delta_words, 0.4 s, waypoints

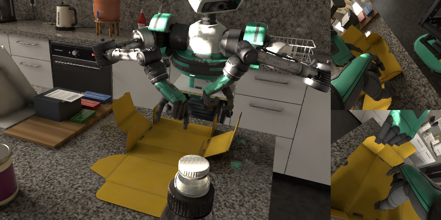R 43 419 869, -10 99 -11, 91 4 -42, 56, tips 15 -2 125, 15 95 125, 6 44 74, -10 40 66, -22 39 60. L 197 394 910, 19 98 -8, 92 -21 -33, 18, tips 17 -24 106, 17 -70 107, 6 -43 74, -9 -40 66, -21 -40 59. Base. Camera 474, 2 40 92, 100 -5 0

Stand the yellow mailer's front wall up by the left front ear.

R right 0 open 1t500500500i500500500m500500500r500500500l500500500 L left 1 down 2 near 1 tipaway 0 close 1t500500500i500501500m500500500r500500500l500500500 B500500500
